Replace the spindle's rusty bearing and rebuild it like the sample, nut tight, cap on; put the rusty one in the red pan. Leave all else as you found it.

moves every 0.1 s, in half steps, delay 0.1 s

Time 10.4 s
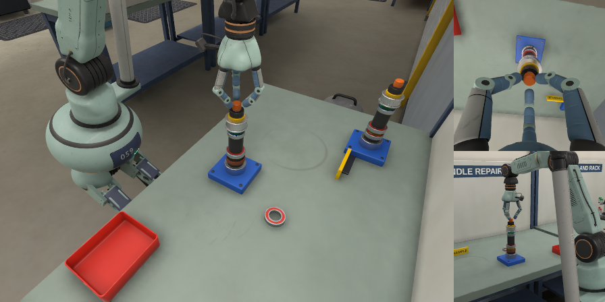C542 R511581384500600500583500556030t500476646i520511645m480511645e433505422

R500508500
hold
hold
R499502501t500506500i495497500m505497500
Rt500502499i497498499m503499499
Rt500510496i488493495m512493495
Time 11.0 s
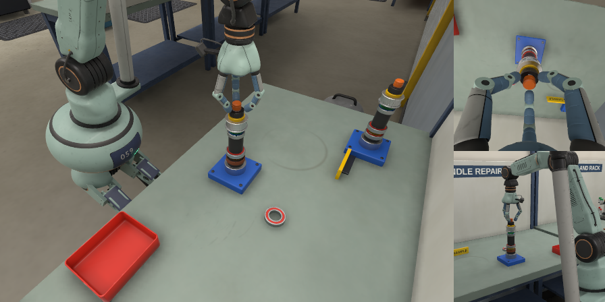C542 R510583384500600500583500556032t500476647i521512647m479512647e434505422

Rt500505500i496498500m504498500
Rt500502501m502499501
Rt500497502i502501502m497502502
Rt500506497i490494495m509495495
Rt500518491i477487486m522487486
Rt500523488i472484481m527484482
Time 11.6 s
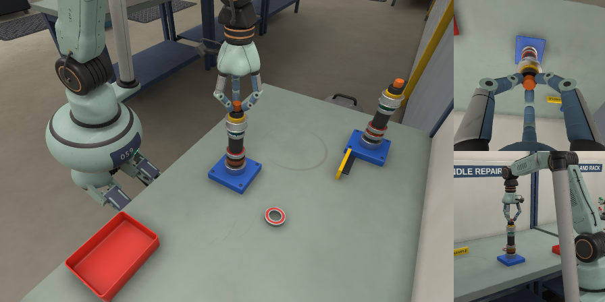C542 R510583384500600500583500556021t500481646i516509646m485509645e434505422

Rt500515493i480489488m518489490
Rt500513493i482490489m516491491
hold
R500500500500502500500
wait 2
R500494500
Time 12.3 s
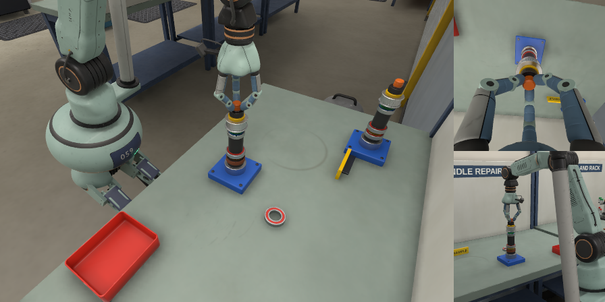C542 R510583385500600500583500555016t500483645i514508645m487508645e434505422

R500490500
R499488499t500515493i481489489m518490489
R499484499t500517491i479487486m521488486
R500484500t500519490i476485483m523486484
Rt500513494i482489489m517490490
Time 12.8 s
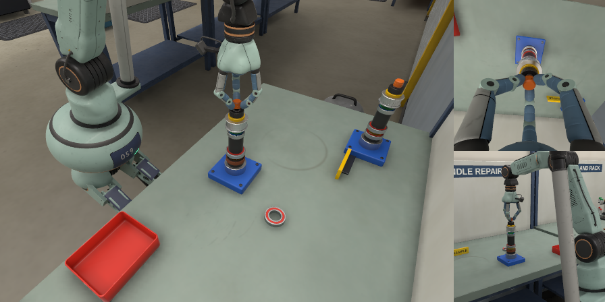C542 R510581385500600500583500555016t500483645i514508645m487508645e433505422

hold
hold
R498478496t500512494i484491491m514492492
R498458490t500510496i487492493m511493494
R499464477t500508496i489494494m509495495
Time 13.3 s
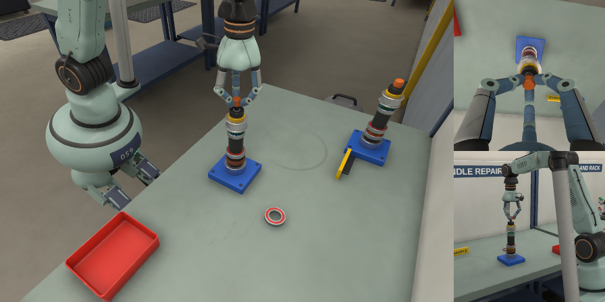C542 R510579384500600500583500555016t500483646i514508645m487507645e433505422

R500486459t500507497i491494495m508496496
R499514436t500506497i492495496m507496497
R498534417i493496496m506497497
R498546408500498500500t500505498i493496497
R498552408
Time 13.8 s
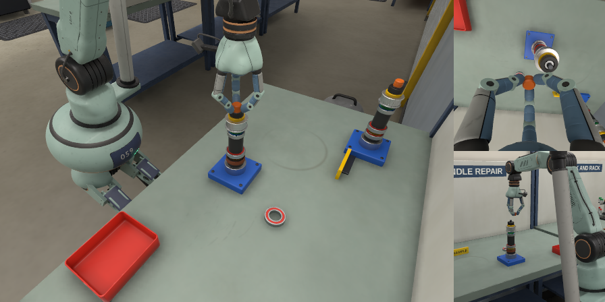C542 R510578371500600500583500555017t500482646i514508645m487508645e437508417

R497558410t500506497i492495496m507496496
R498564414t500507497i491494495m508495496
R498574419
R499582428
R499586439i491495495
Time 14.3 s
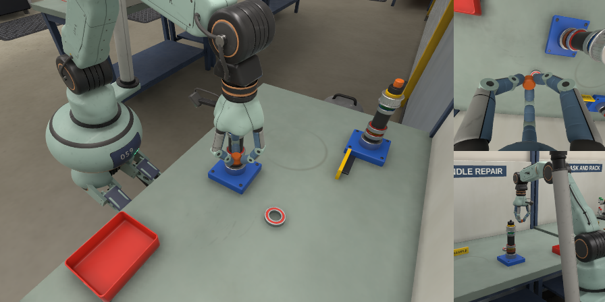C542 R509595347500600501583500556017t500482646i515508646m487508645e445519403

R498592449
R499598460
R499604469
R499602480
R500600489
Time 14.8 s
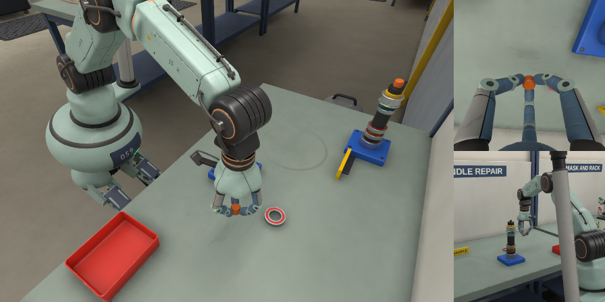C542 R509620334500600500583500556017t500482646i514508645m487508645e451531392

R498584496
R500562500
R501542501t500505498i493496497m506497497
R500530500t500504499i495497498m504498498
R500514500t500504498
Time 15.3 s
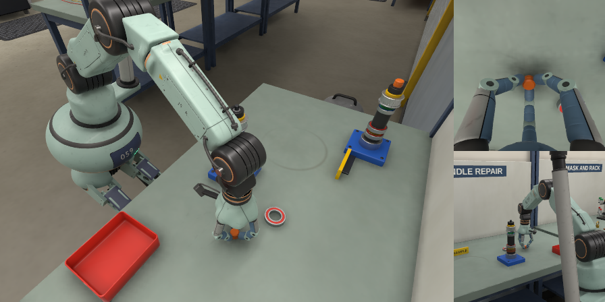C542 R509640332500600500583500556017t500482646i514508645m487508645e455539388

R500504500
Rt500505498i494496497m506497498
Rt500506498i492495496m507496497
Rt500505498i494496497m506497497
R500502500t500502499i498499499m502499499
R500500500t500499500i501501500m499501500
R500498500t500496500i503502500m497502500
R500494500t500495500i504503500m495503500
R500488500t500488500i512507500m488507500
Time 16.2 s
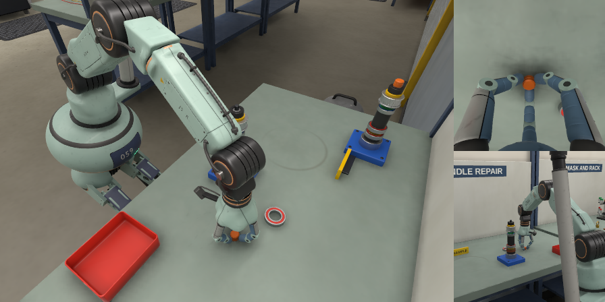C542 R509642332500600500583500556022t500480646i516509646m485509645e455540387

R500480500500506500500t500491501i510506501m490506502
R500466500500526500500t500493501
R500452500500552500500m496502501
R500432503500580500500
R500414506500600500500
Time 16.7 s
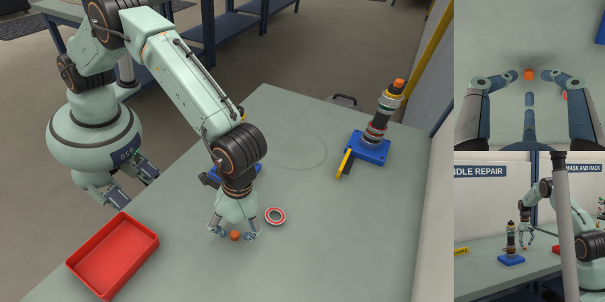C542 R509633332500600500595500531045t500469647i527515647m474515647e454537389

R499408513501608501500
R501408520501612501500
R501412528500610500500
R503412535500612500500
R502420542501612501500
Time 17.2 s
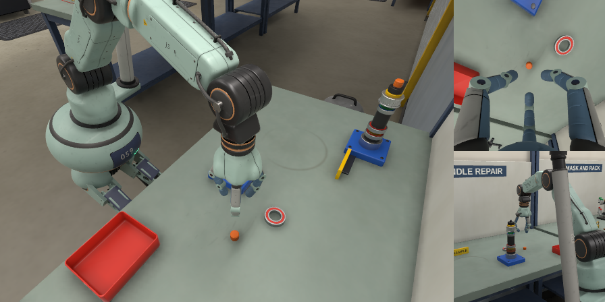C542 R509608337500600499576499435046t500469647i527515647m473515646e449526395

R502426548501612501500
R501434552501612501500
R501438558500612500500
R502444562500610500500
R503446568501612501500
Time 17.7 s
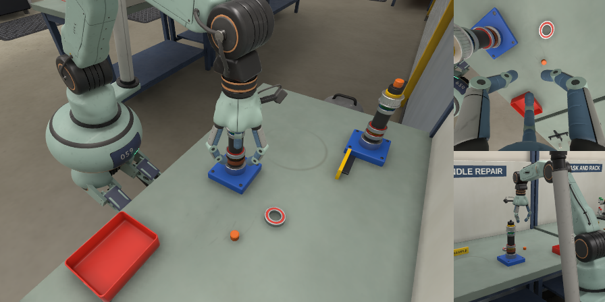C542 R509590352500600499482500402046t500469647i527515647m473515646e443516405

R501452569501612501500
R501458572501612501500
R501460575500612500500
R501464575500610500500
R503470568501600501500
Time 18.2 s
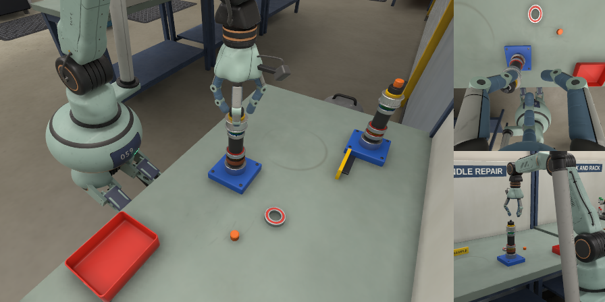C542 R510577371500600500406500467046t500469647i527515647m473515646e437508416

R502480559501584501500
R502504545500554500500
R501524531500530500500
R501546517501512501500
R500560506
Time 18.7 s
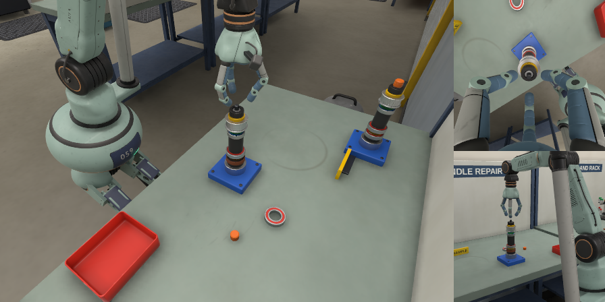C542 R510578384500600500402500521046t500469647i527515647m473516646e433505422

R501550501
R500532500
R500516500
R500508500
R500504500
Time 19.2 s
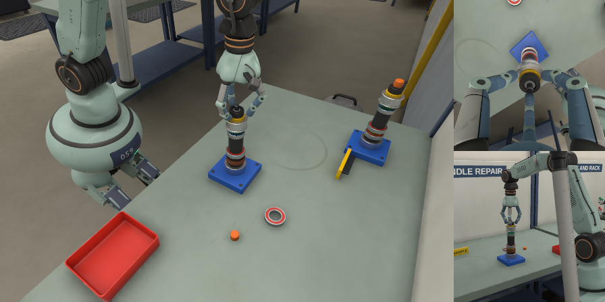C542 R510588385500600500402500522046t500469647i527515647m473516646e434506421

hold
hold
Rt500506500i495497500m505497500
R497500500499502499500t500512500i490494500m510494500
Rt500504500i497498500m503498500
Rt500507498i491495497m509495497
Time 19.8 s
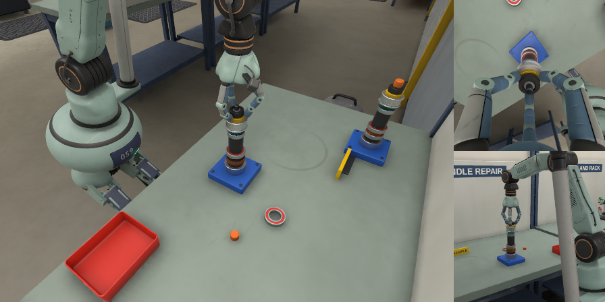C542 R510588385500600500403500522033t500476647i522512647m478512647e434506422

Rt500514493i483490491m517490491
R500500500501496501500t500522489i474485484m526485484
R500498500500476500500t500522489i475485484
R500498500501456499500
R500498503501446499500i477484485m526487485
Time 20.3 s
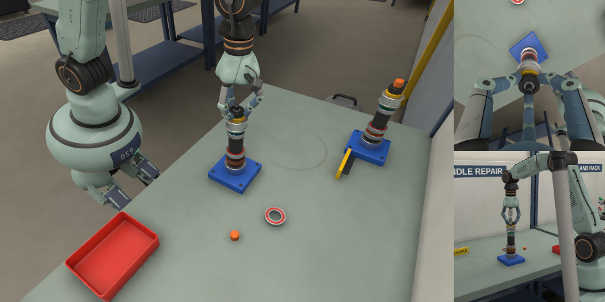C542 R510588384500600500401500511029t500477646i518513645m479509646e434506422

R500498503500444500500i479482485m528490484
R500498503500442500500i481479485m530492484
R500498500500442500500
R500498500500444500500t500520490i482473484m530497485
R500498500500444500500i484471484m531499485
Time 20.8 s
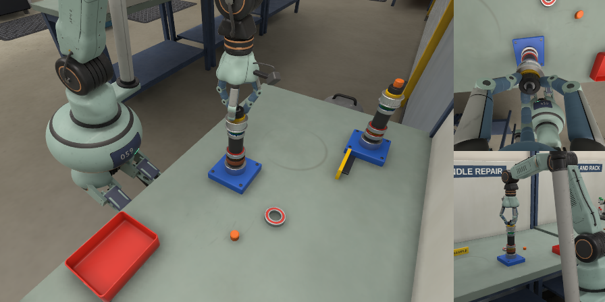C542 R510588385500600500408500460029t500478646i515518645m478504645e434506422

R500498500501442499500
R500498500501442499500i484470484m531500485
R501498499499442499500
R504498496499448499500m525496486
R506498497500468500500
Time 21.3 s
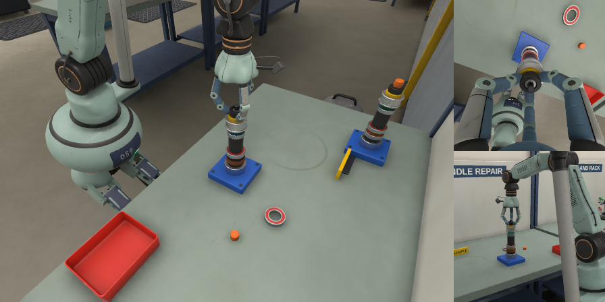C542 R509588385500600500441500419028t500478646i523512646m484510645e434505422

Ri476477483m523494487
hold
R507498495501500499500
hold
hold
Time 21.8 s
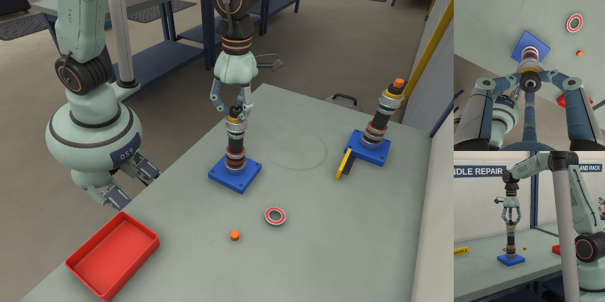C542 R509588385500600500449500414029t500478646i523512646m484510645e434505422

R507498498500456500500t500518491i478477484m521496489
R507498498500410500500t500516493i481479487m518498492
R507498498500392500500t500514494i483480489m515499493
R508498500501388499500t500512495i485481490m513500495
R507498501501390499500t500511495i486482491m512501495
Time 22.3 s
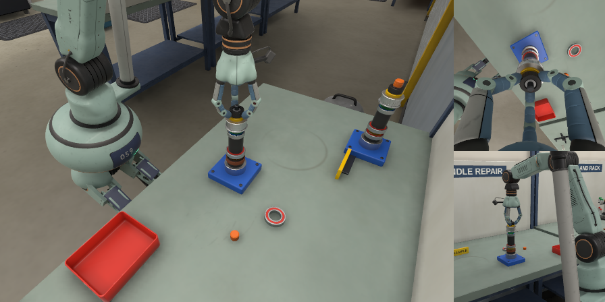C542 R509588384500600500510500401029t500478646i523512646m484511645e434505422

R507498501501390499500i486483491m511501495
R506498503500390500500t500510496i487484492m510501496
R504500504500388500500i487485492
R503500506500388500500m505496498
R502500507501388499500t500510496m504495498
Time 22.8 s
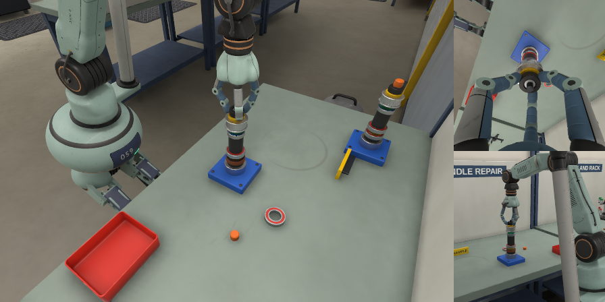C542 R510588384500600500586500449030t500477646i522512646m486515645e434505422

R500500506501388499500i488485493
R499500504500390500500
R497500506500390500500i489485493m504496498
R496500504500390500500
R497500503500390500500
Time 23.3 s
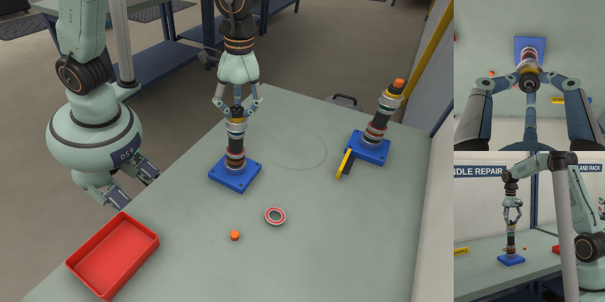C542 R511588384501600500581500558030t500476646i520513646m484513645e434505422

R496500502501390501500
R496500502501390501500t501510496i490485493m504495498
R496500502500390500500
R496500499500390500500
R496500499500388500500
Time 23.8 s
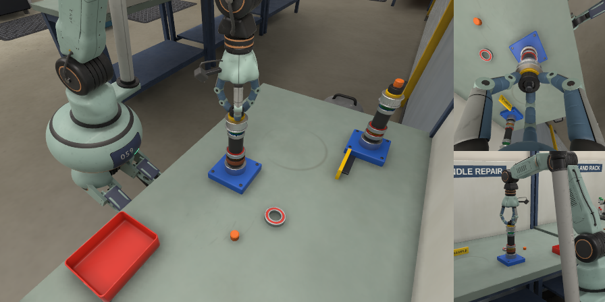C542 R510588385500600500492500600030t500476646i520512646m483512645e434505422

R499500499500390500500t501512496i488488493
R500500500500398500500t501511495i487491493m507496497
R500500500500436500500t501511495m507495497
R500500500500476500500t501509496i489493494m505496498
Rt501507497i491494496m503497499
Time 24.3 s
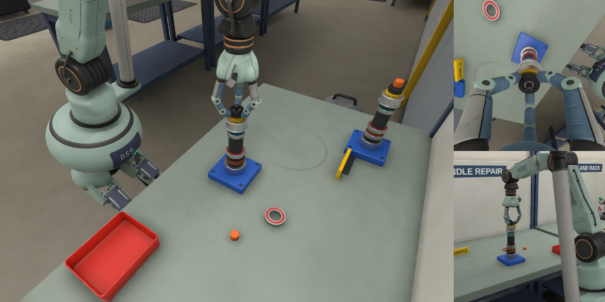C542 R510588385500600500422500563030t500477646i521509645m481512646e434506422

hold
R500500500499502499500t500506498i494496497m503498499
R500498500499508499500t500502499i498498499m501499499
R500494500500520500500t500499500i501500500m499500500
R500496500500552500500t500497500i502501500m498501500
R500498500500582500500m498501500
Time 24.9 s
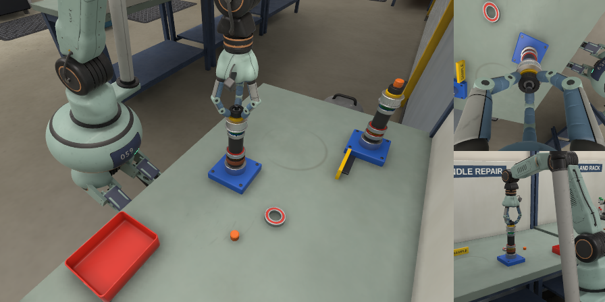C542 R510587385500600500427500568032t500475646i522509646m480512646e434505422

R500498500500602500500
R501500499500614500500i500501500
R500500500501618501500i501502500m498501500
R500500500501620501500t500499500i501503500
R500500500500622500500
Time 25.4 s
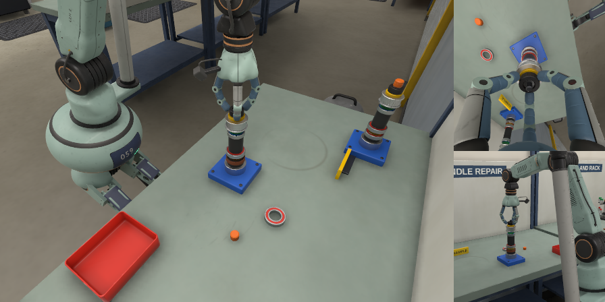C542 R510587385500600500512500599037t500473646i523511646m478513646e434505422

R500502500500620500500i501502501
R500500500501618501500
R500500500501618501500m499500501
R500500500500618500500
R500500500500618500500
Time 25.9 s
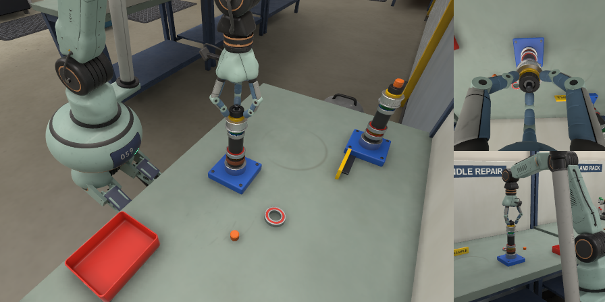C542 R510587385500600500595500531040t500472646i525514647m476514646e434505422

R500500500500620500500
R500500500501620501500
R500500500501620501500
R500500500500620500500
R500500500500620500500
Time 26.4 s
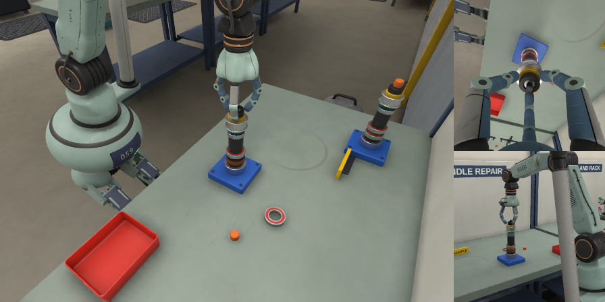C542 R510587385500600500569500428041t500472646i525514647m475514647e434505422

R500500500500618500500
R500500500500620500500
R500500500500620500500
R500500500500618500500
R500500500501620501500
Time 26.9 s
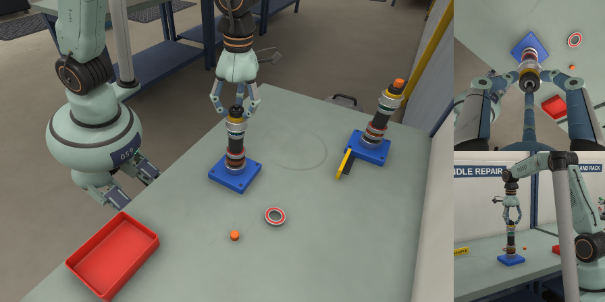C542 R510587385501600500465500406041t500472646i525514647m475514647e434505422

R500500500501620501500
R500500500500618500500
R500500500499620501500
R500500500499610501500
R500500500500570500500
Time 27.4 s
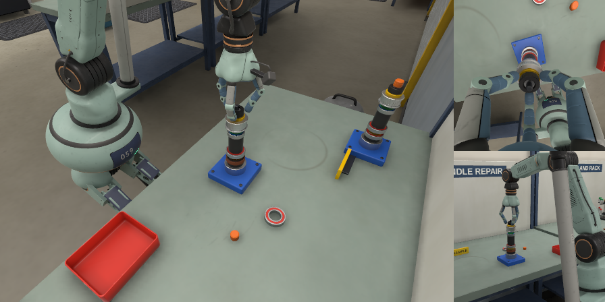C542 R510587385500600500400500491041t500472646i525514647m475514647e434505422

R500500500500524500500
R500500500500504500500
hold
Rt500504501i495498500m505497500
hold
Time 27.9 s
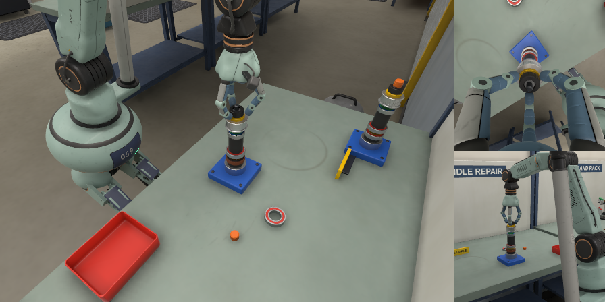C542 R510587385500600500403500522040t500472646i525514647m475514647e434505422

Rt500504500i495498500m505497500
Rt500506500i495497500m505497500
R500500500500492500500t500504498i496498498m504497498
R500500500500450500500t500507497i491495496m510495495
R500500500500404500500t500511495i486492493m515492492
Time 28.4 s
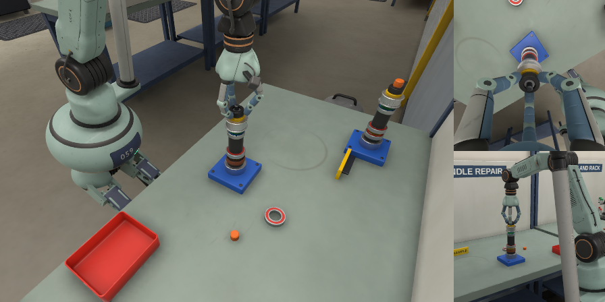C542 R510587385500600500401500515032t500476647i520513647m479511647e434505422

R500500500500384500500t500511495i487490493
R500498500500382500500
R500498500500382500500
R500498500501380499500m515494493
R500498500501380499500
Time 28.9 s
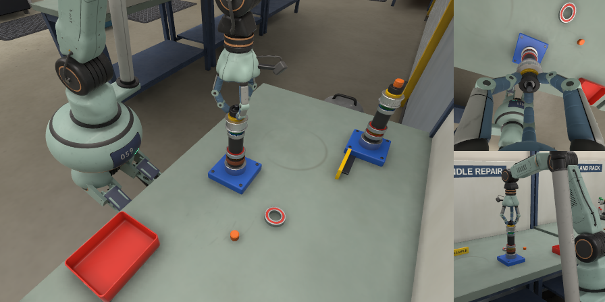C542 R510587385500600500439500420030t500477646i519512646m480511646e434505422

R500498500500380500500
R500498500500382500500
R500498500500382500500
R500498500501382499500
R500498500501378499500
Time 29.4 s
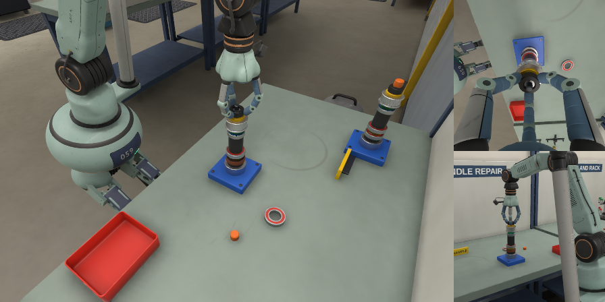C542 R510587385500600500545500411030t500477646i519512646m480511646e434505422

R500498500500378500500
R500498500500380500500
R500498500500382500500
R499498501500382500500
R499498501500380500500t500510496i488490493m515495493
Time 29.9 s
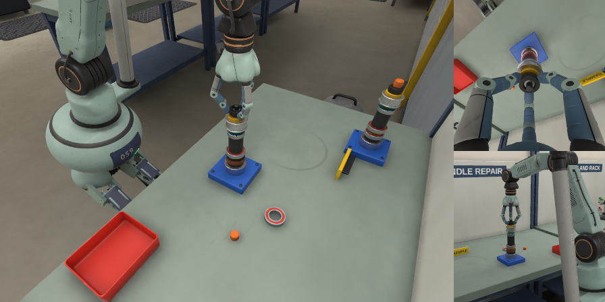C542 R510587385500600500600500502030t500477646i520512646m480511646e434505422

R500498500500380500500
R500498500500380500500
R499498501501380499500
R499498501501382499500
R499498501499382499500
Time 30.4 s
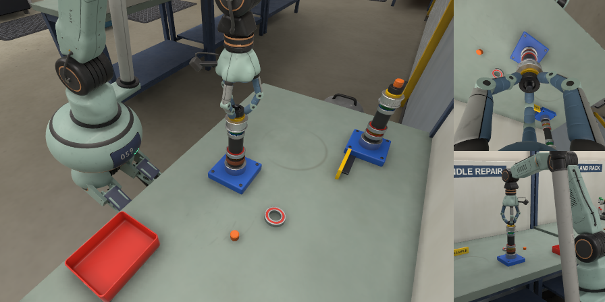C542 R510587385500600500541500591030t500477646i520512646m480511646e434505422

R499498501499380499500
R499498501500380500500
R500498500500380500500
R500498500500390500500
R500498500500432500500
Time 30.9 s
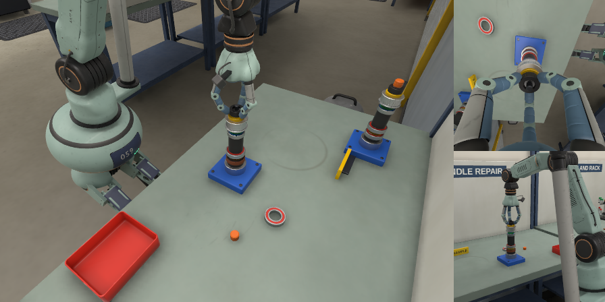C542 R510587385500600500437500577030t500477646i520512646m481511646e434505422

R500498500500474500500
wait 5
R497496500
hold
hold
R500496500500508500500t500508497i490493495m511496495
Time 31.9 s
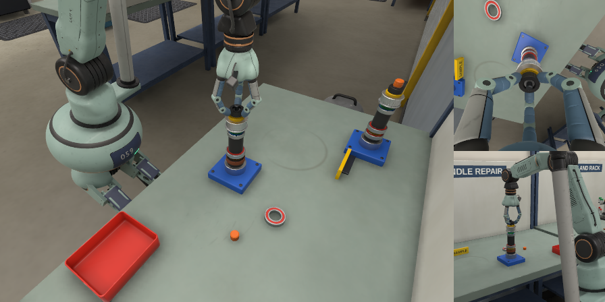C542 R510587385500600500422500563030t500477646i520511646m481511646e434505422

R500496500500520500500t500503499i497498499m504499499
R499496499500550500500t500499500i501501500m499500500
R497498500500582500500t500497500i502502500m497501500
R497498500500604500500t500496500i502502500m496501500
R500500500500614500500
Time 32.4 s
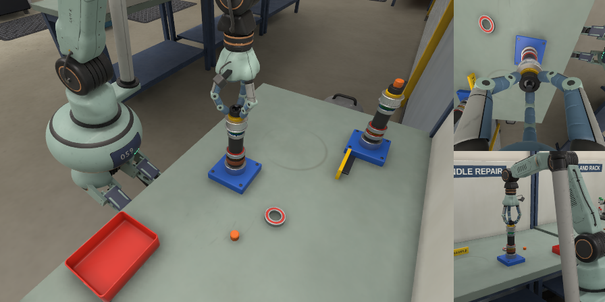C542 R510586385500600500450500587034t500475647i522512647m479513647e434505422

R500500500501620501500
R500500500501620501500i501501500
R500500500500620500500m499500500
R500502500500620500500i501501500
R500500500500620500500
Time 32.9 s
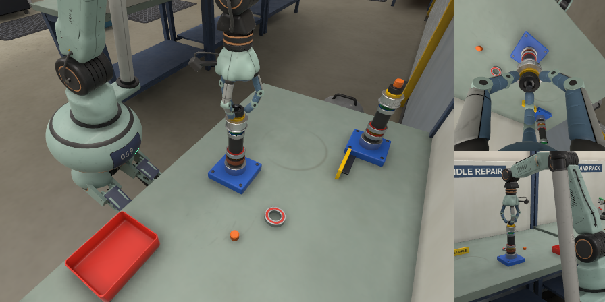C542 R510586385500600500554500584039t500472647i524514647m476514647e433505422

R500500500501620501500t500499500
R500500500501620501500
R500500500500618500500
R500500500500620500500
R500500500500618500500
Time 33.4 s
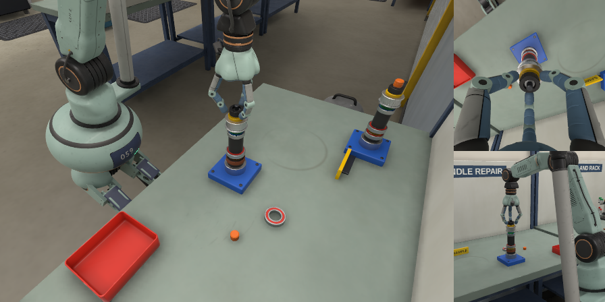C542 R510586385500600500599500487040t500471647i525514647m476514647e433505422

R501500499500620500500
R500500500501620501500
R500500500501618501500
R500500500500620500500
R500500500500620500500
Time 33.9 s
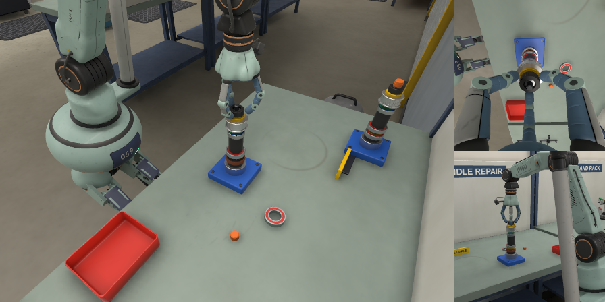C542 R510586385500600500532500405040t500471647i525514647m476514647e434505422

R499500501500620500500
R500500500500620500500
R500500500500620500500
R500500500500618500500
R500500500501620501500
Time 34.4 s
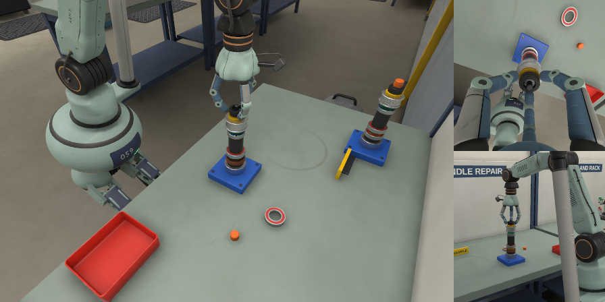C542 R510586385501600500428500431040t500471647i525514647m476514647e433505422

R500500500501620501500
R500500500499610501500
R500500500499570501500
R500500500500526500500
hold
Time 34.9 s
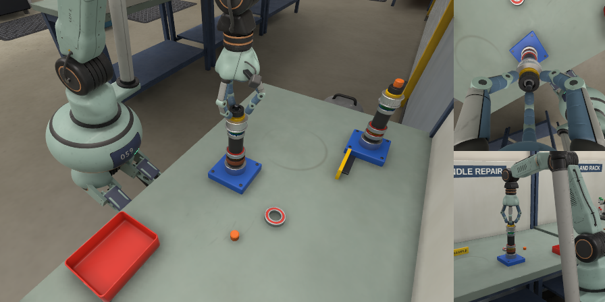C542 R510586385500600500402500520040t500471647i525514647m476514647e434505422

hold
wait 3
R501502501
hold
hold
hold
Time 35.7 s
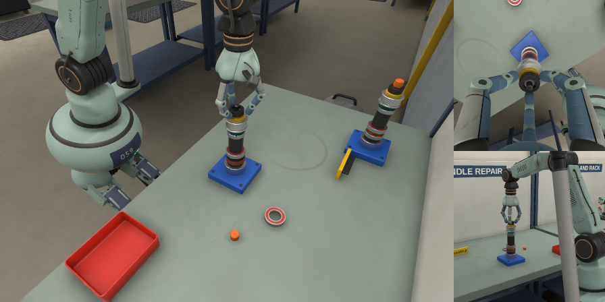C542 R510587385500600500402500522040t500471647i525514647m476514647e434505422

Rt500505500i496497500m505497500
hold
Rt500505500i496498500
Rt500505500i495498500m505497500
Rt500503499i496498498m504498498
Rt500506497i491495496m509495496
Rt500510495i486492493m514492492
Rt500511495
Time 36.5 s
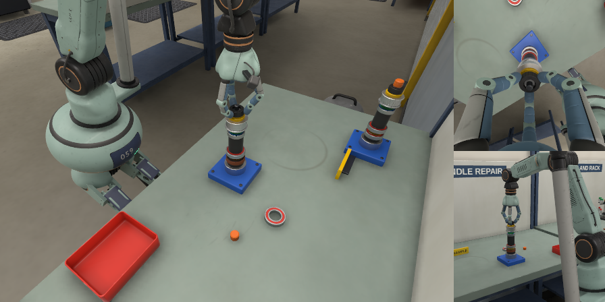C542 R510587385500600500402500522031t500476646i521512646m480511647e434505422

Rt500510496m514492493
hold
R499498499500472500500
R499498499500426500500
R500498500500392500500
R500498500500382500500
